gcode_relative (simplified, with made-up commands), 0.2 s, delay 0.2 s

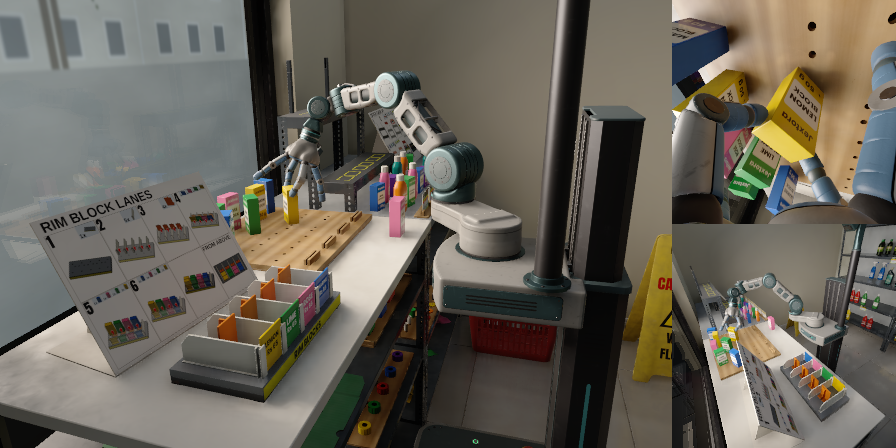R 672 -239 994, 33 26 -91, -62 79 0, 51, tips 0 -35 156, 111 0 148, 0 36 157, -111 0 148. Base. Camera 5 1202 1395, 32 -89 -31, -94 -33 -4

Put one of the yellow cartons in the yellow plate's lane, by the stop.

G91 G1 X-0.3 Y0.8 Z7.7 A0.0 B0.0 C0.0 S36.3
M100 (thumb) 0.0 0.0 1.0
M100 (index) -5.1 0.0 2.8
M100 (middle) 0.0 1.0 1.0
M100 (ring) -2.8 0.0 -2.9
